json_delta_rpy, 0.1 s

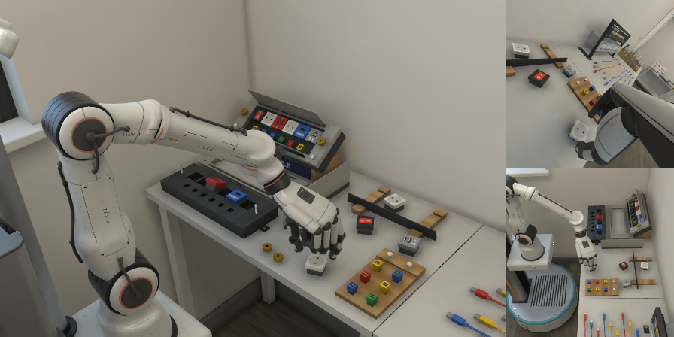R 478 -162 70, 0 0 -100, 37 -93 0, 40, tips 21 24 176, 21 109 178, 9 62 105, -14 57 93, -30 55 85. Base. Camera -303 -835 929, 57 64 -52, 71 -70 -8

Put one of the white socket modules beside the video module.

{"arm": {"position": {"x": 0.1, "y": 0.1, "z": -6.2}, "rotation": {"roll": 0.0, "pitch": 0.0, "yaw": 0.2}, "grip": 0.28, "thumb": {"thumb_x": -0.1, "thumb_y": 2.4, "thumb_z": 0.0}, "index": {"index_x": 0.0, "index_y": -2.3, "index_z": 0.0}}}
